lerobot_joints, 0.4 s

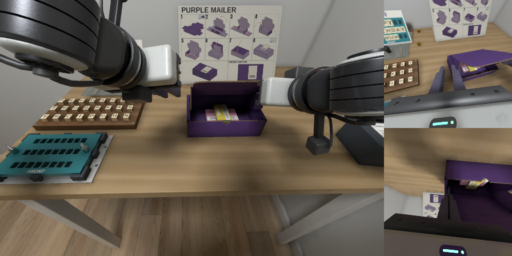R joints 135 44 -125 132 -125 62 99, 527 -159 106, 80 7 -59, -5 100 5, 2. L joints 148 33 -122 130 -102 54 101, 478 80 145, 72 -19 -67, -9 -98 18, 22. Torso joints 211. Base. Head 4 44. Camera 152 6 343, 72 5 -70, 7 -100 0
{"right_j1.pos": 135.3, "right_j2.pos": 44.3, "right_j3.pos": -125.0, "right_j4.pos": 132.1, "right_j5.pos": -125.0, "right_j6.pos": 61.5, "right_j7.pos": 98.5, "right_grip.pos": 2, "left_j1.pos": 148.1, "left_j2.pos": 33.1, "left_j3.pos": -122.3, "left_j4.pos": 130.0, "left_j5.pos": -101.8, "left_j6.pos": 53.5, "left_j7.pos": 101.4, "left_grip.pos": 17, "t1.pos": 210.6, "forward.pos": 0.0, "left.pos": 0.0, "turn_left.pos": 0.0, "pan.pos": 3.9, "tilt.pos": 44.1}

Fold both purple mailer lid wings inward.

{"right_j1.pos": 135.3, "right_j2.pos": 44.4, "right_j3.pos": -125.1, "right_j4.pos": 132.1, "right_j5.pos": -125.2, "right_j6.pos": 61.5, "right_j7.pos": 98.7, "right_grip.pos": 0, "left_j1.pos": 129.1, "left_j2.pos": 46.8, "left_j3.pos": -112.0, "left_j4.pos": 107.1, "left_j5.pos": -70.6, "left_j6.pos": 44.4, "left_j7.pos": 43.9, "left_grip.pos": 48, "t1.pos": 210.4, "forward.pos": -0.3, "left.pos": 0.0, "turn_left.pos": 0.0, "pan.pos": 4.0, "tilt.pos": 44.1}
